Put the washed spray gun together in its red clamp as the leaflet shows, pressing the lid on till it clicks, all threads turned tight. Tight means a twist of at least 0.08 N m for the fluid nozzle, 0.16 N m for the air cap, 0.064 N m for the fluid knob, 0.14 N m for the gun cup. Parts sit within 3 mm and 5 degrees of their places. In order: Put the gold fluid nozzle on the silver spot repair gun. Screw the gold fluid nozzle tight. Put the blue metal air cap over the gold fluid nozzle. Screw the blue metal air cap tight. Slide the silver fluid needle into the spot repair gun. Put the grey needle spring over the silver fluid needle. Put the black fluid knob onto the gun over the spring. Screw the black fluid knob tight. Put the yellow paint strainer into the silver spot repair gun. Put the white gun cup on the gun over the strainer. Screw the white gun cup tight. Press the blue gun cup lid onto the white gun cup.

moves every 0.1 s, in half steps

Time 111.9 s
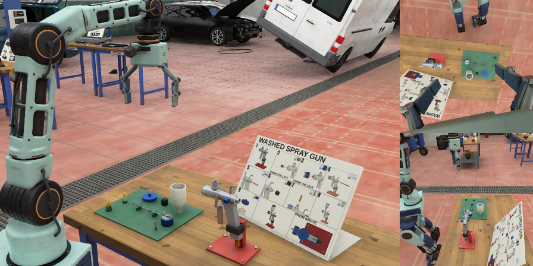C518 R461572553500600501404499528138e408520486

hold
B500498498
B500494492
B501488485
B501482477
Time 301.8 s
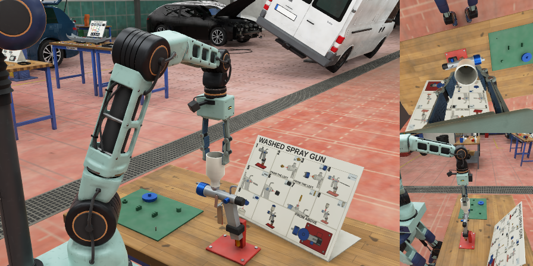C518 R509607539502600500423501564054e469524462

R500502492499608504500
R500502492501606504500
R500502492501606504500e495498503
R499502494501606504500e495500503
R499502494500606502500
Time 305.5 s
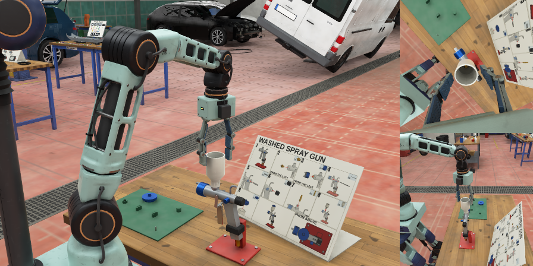C518 R509608539500600500581500559077e463522467

R500500500500398500500
R500500500500394500500e512502491
R500500500500396500500
R500500498500396500500
R500500500500396500500
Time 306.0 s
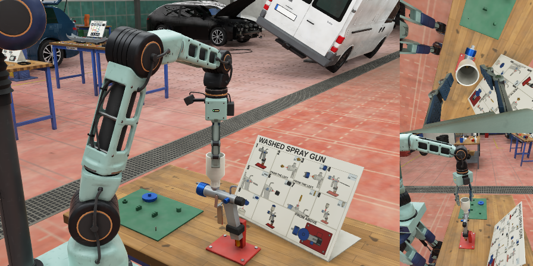C518 R509608538500600500496500600077e465523465

R500500500500396500500
R502500500500396500500
R500500500500396500500e516504490
R498500500500396500500
R500500500500396500500
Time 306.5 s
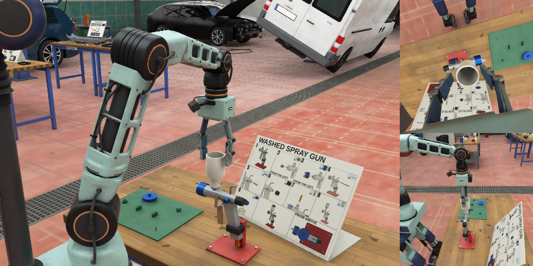C518 R509608538501600500414501551077e468523463

R500500500500396500500
R500498500500398500500e522506487
R500498500500398500500
R502500500500396500500
R500500500500396500500
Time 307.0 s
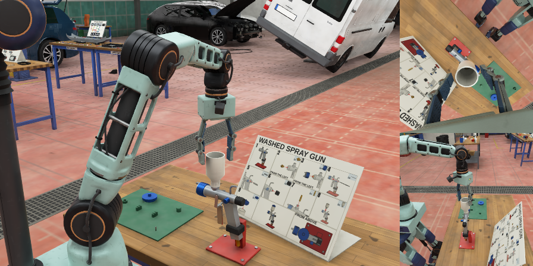C518 R509608538500600500409500458077e473525460

R500500500500396500500e533512482
R500500500500396500500
R500502500500396500500
R500502500502396500500
R500500500502396500500e547528481
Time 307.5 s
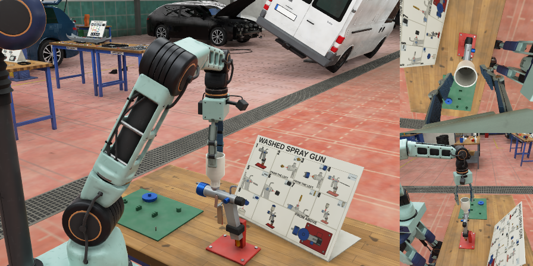C518 R509608538500600500485500401077e483529455

R500500500500396500500
R500500502500396500500
R498502500500394500500
R500502498500396500500
R500502500500396500500
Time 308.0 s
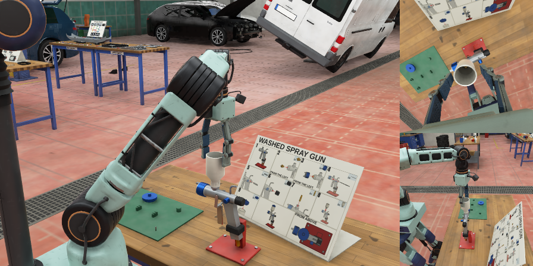C518 R509608538500600500574500433077e496538452

R500500502502406500500e548540495
R498500500500444500500
hold
R498500500500498500500
R500500500500500500460
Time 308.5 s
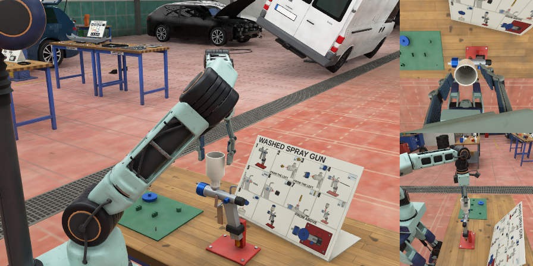C518 R509607538500600500593500462076e503543451

R502500500500500500460
R500500502500502500460
R500500500500502500460
R502502500500500500460
R502502500500500500490
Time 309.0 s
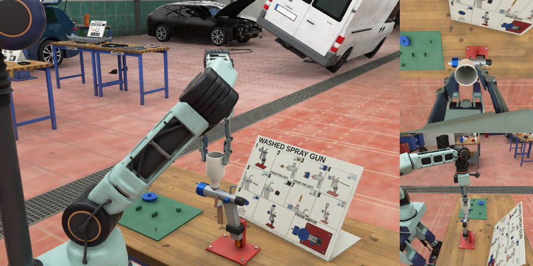C518 R509607538500600500593500462055e503543451

R502502500500510500490
R502502500500548500490
R502502500500586500500
R502502500500606500500
R504500499498608500500
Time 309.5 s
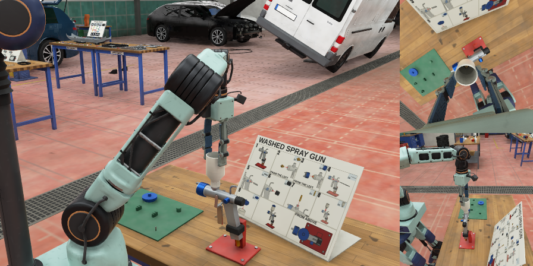C518 R508608539500600500552500415054e495537452

R504500499498606500500
R505500497498608500500
R505500497498610500500
R505500497498608500500e454476516
R505500495498606500500
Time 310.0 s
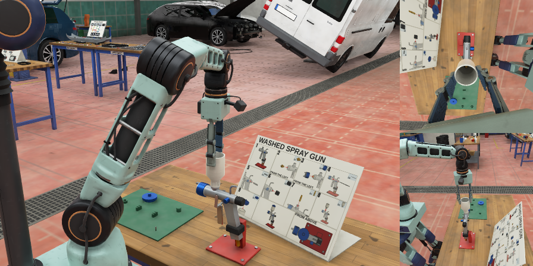C518 R508608539499600501456501410054e482529456

R505500495498606500500
R505500495496608501500
R505502493496608501500e473488518
R505502493496606501500
R505502493496608501500
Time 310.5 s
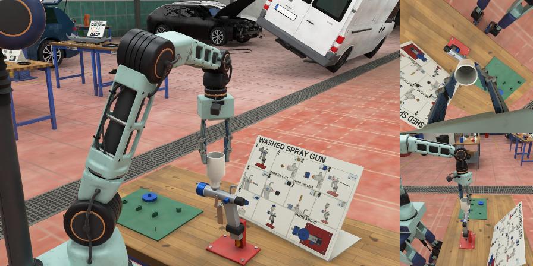C518 R509608539501600502401501487054e471524460

R502502491497608503500
R502502491497608503500
R502502491497606505500e498502509
R500502492497606505500
R500502492499608504500
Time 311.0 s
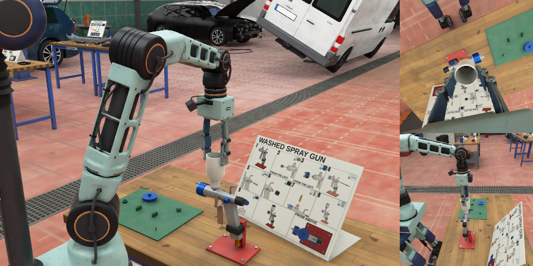C518 R509608539502600500435501576054e467523463

R500502492499606504500
R500502492501608504500
R499502494501608504500
R499502494500608502500
R499502494500608502500e494498501
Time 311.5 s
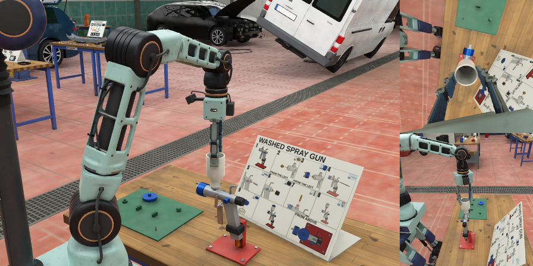C518 R509608539500600500528500596054e464523466

R499504496500608502500
R499504496500608500500
R499504496500608500500
R500504498500608500500
R500504498500606500500
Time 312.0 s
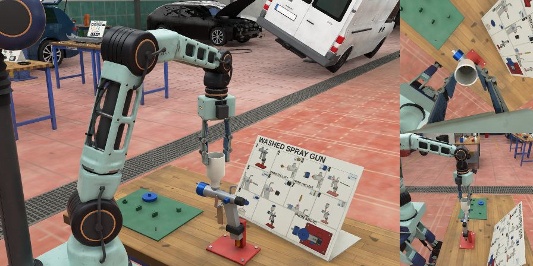C518 R509608539500600500596500528054e462522467

R500504498500602500500
R502504498500586500500e500500498
R502504498500566500500
R502504500500552500500
R502504500500538500500
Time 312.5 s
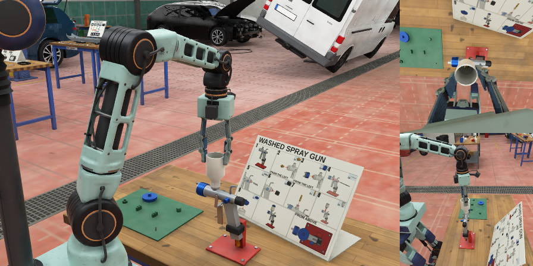C518 R509608539500600500593500464054e461522467

R504504499500520500500
R504504499500508500500
hold
hold
R502500500500500500500
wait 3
R500500500
hold
hold
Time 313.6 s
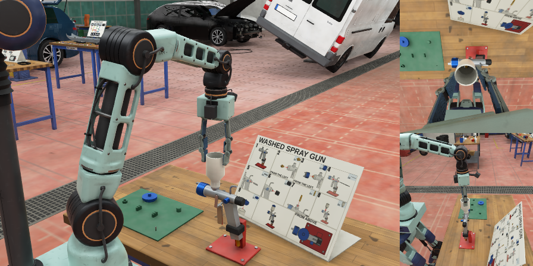C518 R509608539500600500592500460054e461522467

hold
R500500500500500500515
hold
hold
R500500500
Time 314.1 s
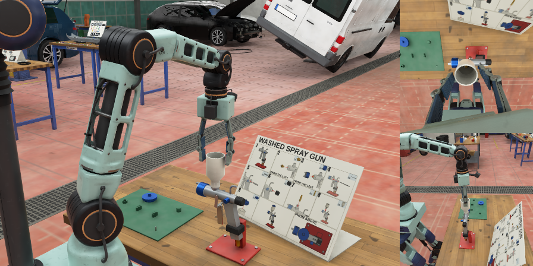C518 R509608539500600500592500460070e461522467

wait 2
R502496500500502500500
R502488500500504500500
R500474502
R495462507500498500462
R482456518500488500500
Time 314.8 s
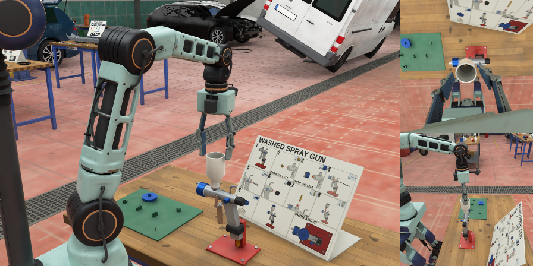C518 R509602539500600500591500460069e460522467

R466458530500478500500
R448472544500466500500
R435492558500454500500
R429516569498444500500
R429536577500438500500
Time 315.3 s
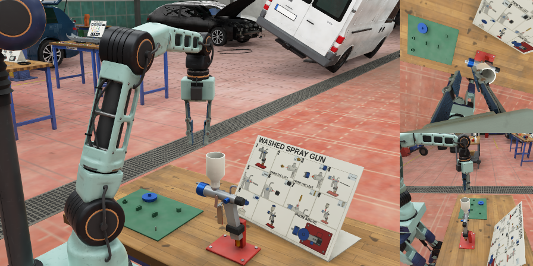C518 R494598552500600500600500495032e461523472

R436552580500438500500
R440562579500438500500e538528553
R442570580502438502500
R444572580502438502500
R446570580502438502500
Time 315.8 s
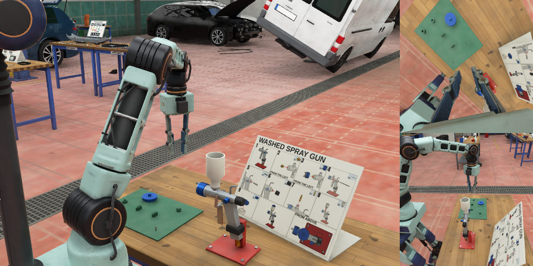C518 R478614573500600499586500551032e470531488

R446572580502436500500
R446574580502436500500
R444572580502438500500e513564579
R446572580502438502500
R446572580502436502500
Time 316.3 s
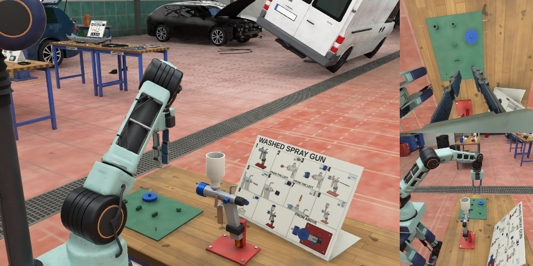C518 R463633595500600499542501591032e474548511

R448572579502436500500
R449572575502438500500
R459576562502440500500
R468576550504442501500
R479568533504448501500e497556531
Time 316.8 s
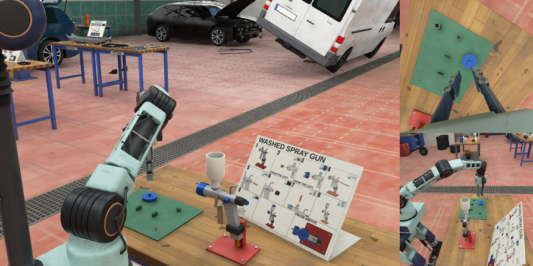C518 R450653613500600499486501599032e467569529

R490556519502458500500
R498540509502470500500
R500524502502482500500
R502510500
hold
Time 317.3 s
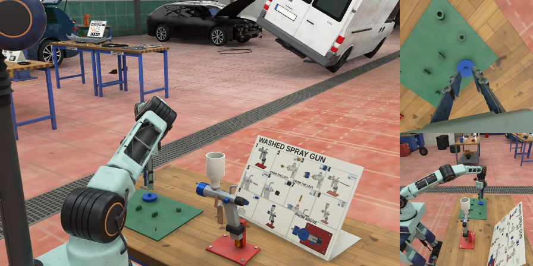C518 R449663616500600500462500592032e467576533

R500500500
hold
R500502500
R502510500
R502520498
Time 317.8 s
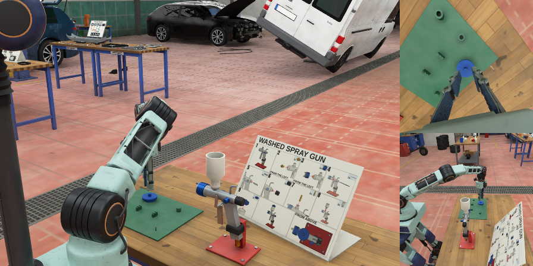C518 R449664616500600500462500593032e467576532

R502528498
R500534498500498500500
R500530498
R500520498
R500508500
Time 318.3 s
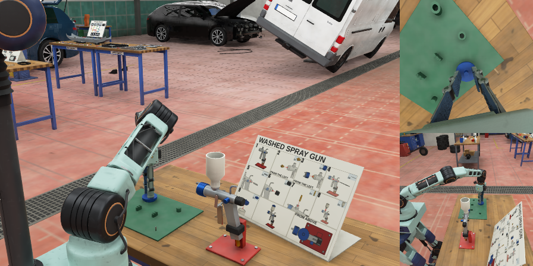C518 R449671615500600500461500592032e468579533

R500502500
hold
hold
R500498500500500500468
hold
R500500500
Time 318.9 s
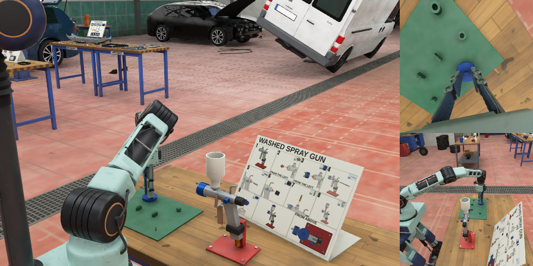C518 R449671615500600500461500592020e468579533

hold
hold
hold
R500500500
R500494500
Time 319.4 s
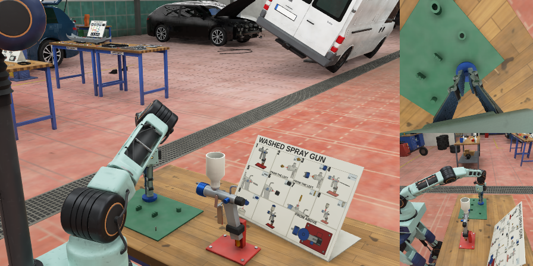C518 R449671615500600500461500592011e468579533

R500486500
R500466500
R500446500
R505424495e506468482
R511408485
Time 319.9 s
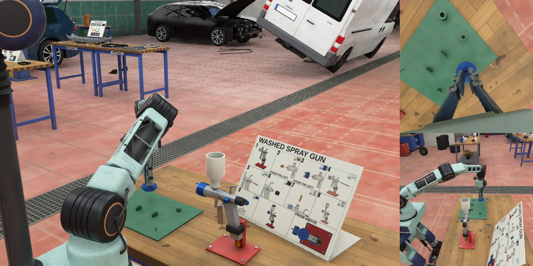C518 R449657614500600500461500592011e468573531

R524400470
R533400454498502502500
R546406439
R555414426e541430425
R556420422e538436420
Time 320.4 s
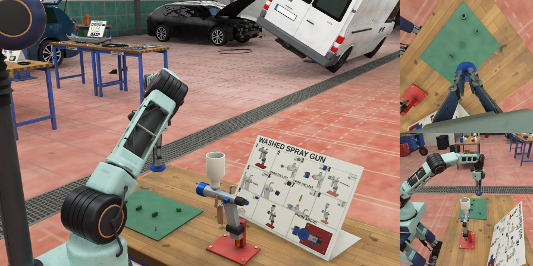C518 R461632599500600501462499592011e476555516

R558420420e529438418
R558418420e521442418
R558420421498500500500e512448417
R560418419
R560418419
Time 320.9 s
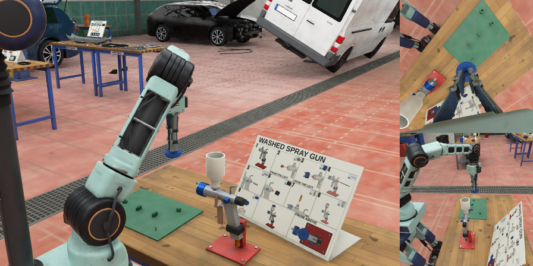C518 R476611577500600501462499592011e481538492

R562418419
R562424419e492466426
R568434419
R574448420
R585464422
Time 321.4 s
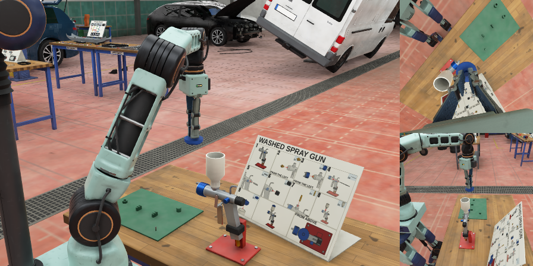C518 R494593556500600500462500592011e477528472

R590478425e501492451
R583488432e507498459
R570494446500500500500
R547498463
R530500477
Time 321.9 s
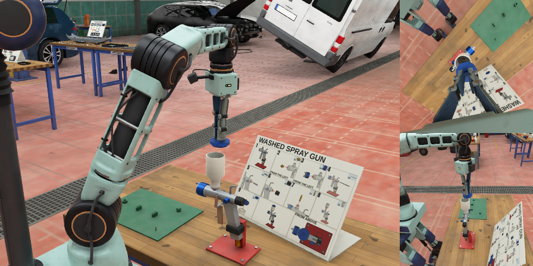C518 R512591541500600501462499592011e478527461

R514500489
R505500497
hold
hold
R491508498
R485514495
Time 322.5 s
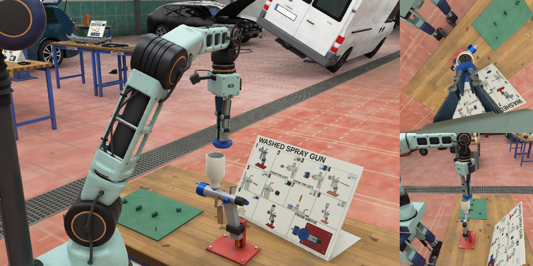C518 R513591540500600500462500592011e477527461

R476520493
R474524493
R483522496
R491516498
R498508500
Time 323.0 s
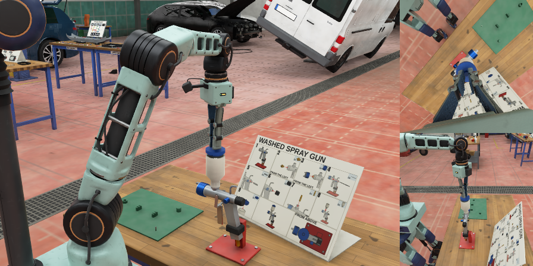C518 R508597539500600500462500592011e473525459

hold
hold
hold
R500502500
hold
R500506498
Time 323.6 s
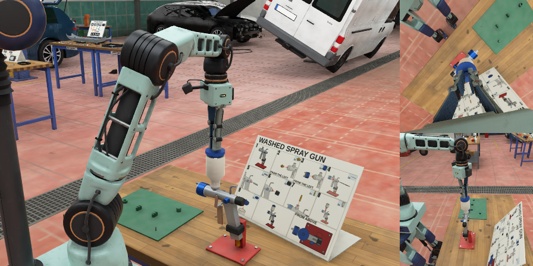C518 R508598539500600500462500592011e473525459

R500508498
R500510500
R500512500
R500512500
R500516500
